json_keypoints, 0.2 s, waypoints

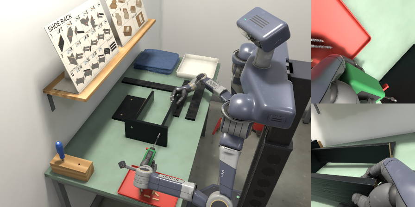R 425 -305 55, 8 83 -55, 99 1 17, 8, tips 21 37 123, 22 61 126, 2 58 125, -13 55 122, -27 56 108. L 425 196 96, 0 -100 -5, -26 -5 96, 35, tips 18 -24 124, 22 -74 125, 6 -73 125, -12 -67 122, -28 -68 109. Base. Camera 138 1000 1093, 24 -75 -62, -95 -31 0
{"right": {"points": [415.0, -405.5, 120.7, 410.9, -305.6, 52.8, 438.3, -305.2, 57.5], "thumb": [21.0, 36.7, 123.3], "index": [22.4, 61.1, 126.0], "middle": [2.2, 57.8, 125.1], "ring": [-12.7, 55.5, 121.7], "little": [-26.7, 55.7, 108.0]}, "left": {"points": [425.6, 315.4, 102.7, 418.0, 194.2, 122.7, 432.3, 197.0, 69.6], "thumb": [17.6, -23.5, 124.0], "index": [21.6, -73.8, 125.3], "middle": [5.6, -73.2, 124.8], "ring": [-12.4, -66.6, 121.8], "little": [-28.0, -68.2, 109.4]}, "base": [0.0, 0.0, 0.000]}

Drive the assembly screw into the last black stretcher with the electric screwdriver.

{"right": {"points": [414.6, -400.5, 112.2, 413.6, -300.5, 45.0, 433.3, -300.2, 48.2], "thumb": [22.9, 82.5, 93.3], "index": [19.2, 31.6, 111.8], "middle": [4.6, 42.6, 117.4], "ring": [-11.4, 46.7, 118.5], "little": [-26.6, 55.6, 108.0]}, "left": {"points": [425.7, 306.1, 101.4, 418.8, 185.4, 115.5, 429.3, 187.0, 76.8], "thumb": [17.4, -69.5, 102.0], "index": [20.1, -41.0, 113.3], "middle": [5.5, -55.3, 118.0], "little": [-27.9, -68.1, 109.4]}, "base": [0.1, -0.2, 0.000]}
